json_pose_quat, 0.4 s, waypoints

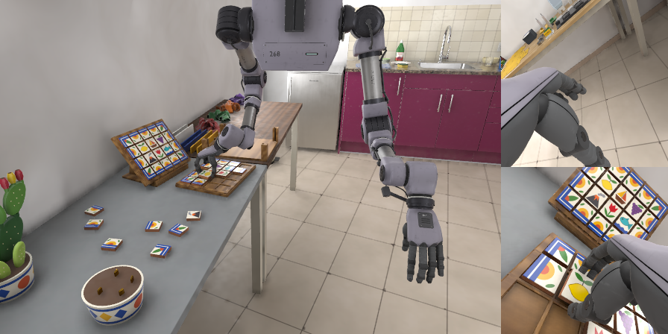R 13 -367 45, -3 -11 -99, -21 -97 11, 45, tips 14 15 125, 23 75 126, 5 75 125, -12 42 56, -28 40 51. L 518 348 84, 0 0 -100, -100 0 0, 96, tips 15 12 123, 26 -105 124, 5 -106 125, -16 -106 122, -40 -102 103. Base. Camera 1287 97 676, -89 -19 -41, -20 98 -2
{"right": {"position": [0.013, -0.367, 0.045], "rotation": [0.057, 0.993, -0.108, -0.007], "gripper": 0.045, "thumb": [0.014, 0.015, 0.125], "index": [0.023, 0.075, 0.126], "middle": [0.005, 0.075, 0.125], "ring": [-0.012, 0.042, 0.056], "little": [-0.028, 0.040, 0.051]}, "left": {"position": [0.518, 0.348, 0.084], "rotation": [0.001, -0.708, 0.707, 0.000], "gripper": 0.096, "thumb": [0.015, 0.012, 0.123], "index": [0.026, -0.105, 0.124], "middle": [0.005, -0.106, 0.125], "ring": [-0.016, -0.106, 0.122], "little": [-0.040, -0.102, 0.103]}, "base": [0.000, 0.000, 0.000]}

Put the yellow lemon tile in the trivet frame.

{"right": {"position": [0.012, -0.369, 0.039], "rotation": [0.059, 0.992, -0.109, -0.006], "gripper": 0.049, "thumb": [0.015, 0.012, 0.125], "index": [0.023, 0.079, 0.126], "middle": [0.005, 0.079, 0.125], "ring": [-0.012, 0.041, 0.056], "little": [-0.028, 0.039, 0.051]}, "left": {"position": [0.518, 0.346, 0.083], "rotation": [0.000, -0.708, 0.707, -0.001]}}
